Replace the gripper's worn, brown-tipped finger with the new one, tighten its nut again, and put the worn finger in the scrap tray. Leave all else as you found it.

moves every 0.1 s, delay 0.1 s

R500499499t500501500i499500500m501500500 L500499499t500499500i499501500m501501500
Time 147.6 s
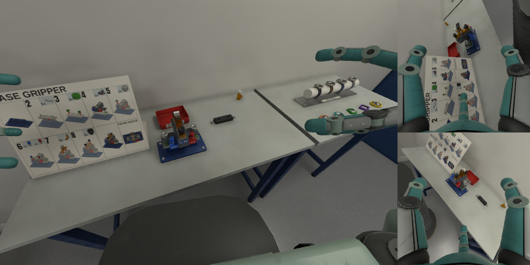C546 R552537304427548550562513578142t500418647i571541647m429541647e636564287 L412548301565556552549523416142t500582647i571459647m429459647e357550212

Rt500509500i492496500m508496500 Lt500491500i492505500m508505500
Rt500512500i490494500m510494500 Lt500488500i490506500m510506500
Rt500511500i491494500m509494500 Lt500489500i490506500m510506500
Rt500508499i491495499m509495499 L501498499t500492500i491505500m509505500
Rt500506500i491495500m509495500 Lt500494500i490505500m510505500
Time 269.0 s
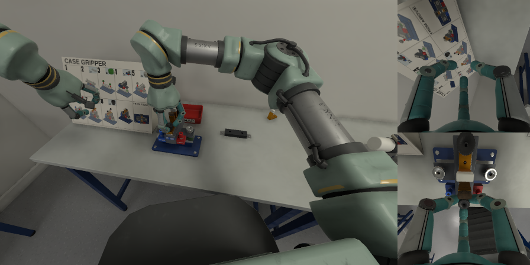C547 R475586342499600500573500431023t500481646i517510646m483509646e545536335 L408571350484583553502554416032t500524647i521488647m479488647e369535270

hold
hold
hold
hold
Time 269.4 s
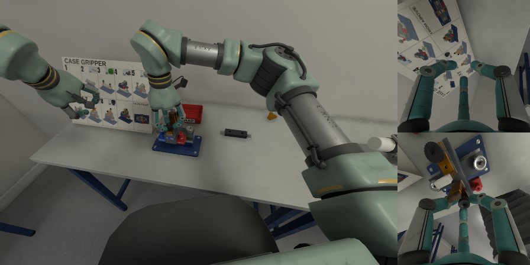C547 R475586342499600500542500409023t500481646i517510646m483509646e544538335 L408571350484583553502554416032t500524647i521488647m479488647e369535270

Rt500499501i501500501m500501501
R502499498500498500500t500502500i497498499m504498499
R502499498500495500500t500506498i492495497m508496497
R502499499501488500500t500507497i491495496m509495496
R501499499501470500500m508496496
R501498499500452500500t500506498m508496496e498495499
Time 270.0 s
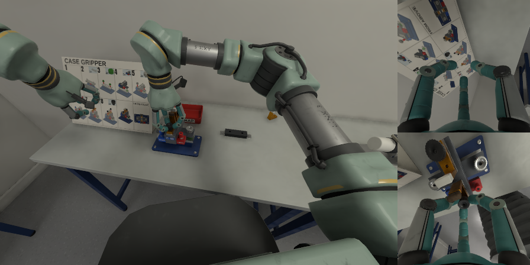C547 R475586342500600500547500412020t500482646i515509645m485508646e544537335 L408571350484583553502554416032t500524647i521488647m479488647e369535270

R501498499500439500500i493495497
R501498499500439500500
R502498499500457500500
R501498499500479500500
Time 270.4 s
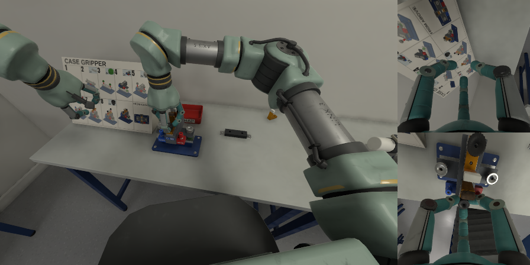C547 R475586342500600500591500459019t500483646i515510645m485508645e545535335 L408571350484583553502554416032t500524647i521488647m479488647e369536270

hold
hold
hold
Ri494494496m509497496
hold
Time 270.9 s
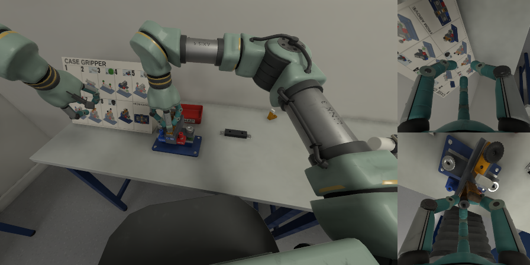C547 R475586342500600500597500477019t500483646i515509646m484508646e545533334 L408571350484583553502554416032t500524647i521488647m479488647e368536270

hold
hold
R501498499500504500500t500503499i497497498m504498498
R501498499500512500500t500499500i499500500m500499500
